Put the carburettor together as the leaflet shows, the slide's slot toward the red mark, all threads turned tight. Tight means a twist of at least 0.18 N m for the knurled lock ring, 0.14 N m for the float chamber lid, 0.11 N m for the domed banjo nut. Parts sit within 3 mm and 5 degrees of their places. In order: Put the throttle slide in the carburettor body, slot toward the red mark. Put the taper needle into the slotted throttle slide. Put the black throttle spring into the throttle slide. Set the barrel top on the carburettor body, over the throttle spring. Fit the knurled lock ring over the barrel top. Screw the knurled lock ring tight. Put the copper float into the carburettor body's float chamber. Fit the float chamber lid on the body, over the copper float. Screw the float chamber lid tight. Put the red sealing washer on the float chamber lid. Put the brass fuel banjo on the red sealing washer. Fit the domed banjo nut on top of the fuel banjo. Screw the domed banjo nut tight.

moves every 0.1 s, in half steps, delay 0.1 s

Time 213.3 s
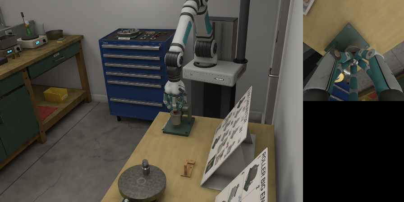C527 R519671558501600500417500555020t500483646i517494645m511515646r490515646l483495646e557551633

R499498502500606500500
R500498504499598502500r505489494
R500498504499562502500
R501498503500522500500
hold
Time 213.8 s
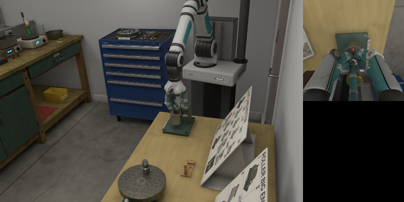C527 R519671558500600500478500598020t500483646i517494645m511515646r489514646l483495646e557551633

hold
Rt500504498i495502498m497495497r503495497l504502498
Rt500501500i499500500m500499500r501500500l501500500
Rt500499500i501500500m500501500r500501500l499500500
R498498504m500501500r499500500
Rt500499499i501500499m500501499r499500499l499500499
Rt500499500m501501500r499501500l499500500
Rt500497500i503499500m502502500r498503500l497499500
Ri502499500r498502500
Rm501501500r499501500
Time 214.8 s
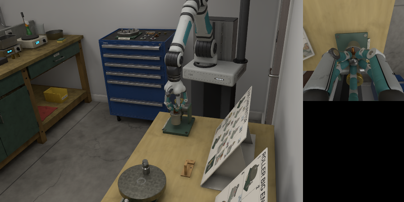C527 R519671558500600500478500597024t500480646i520493645m512517646r488516646l481494646e557551633

Rt500498500m500501500r500501500
R501498503500478500500i501500501
R501498503500436500500l499500501
R499498502500406500500r499501501
R499498502500396500500m501501500
